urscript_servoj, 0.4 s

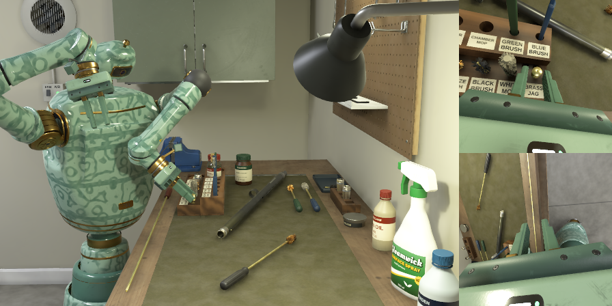R joints 142 55 -89 116 -115 125 -121, 427 -246 1222, 37 0 -93, -61 -76 -24, 24. L joints 128 -9 -124 113 -131 105 -57, 440 48 958, 57 45 -69, 62 -78 1, 27. Torso joints 287. Base. Camera 1545 -929 1397, -68 71 -20, 72 69 -1
servoj([2.4745, 0.9679, -1.5612, 2.0224, -2.0144, 2.1832, -2.1105]) # right
rq_move(200) # right
servoj([2.2320, -0.1647, -2.1659, 1.9738, -2.2825, 1.8331, -0.9932]) # left
rq_move(192) # left
set_torso([0.287])
set_base([0.000, 0.000, 0.0000])

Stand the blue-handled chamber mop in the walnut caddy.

servoj([2.4744, 0.9670, -1.5609, 2.0226, -2.0143, 2.1832, -2.1094]) # right
servoj([2.3047, -0.1647, -2.0601, 2.0170, -2.2049, 1.8906, -0.9926]) # left
rq_move(166) # left
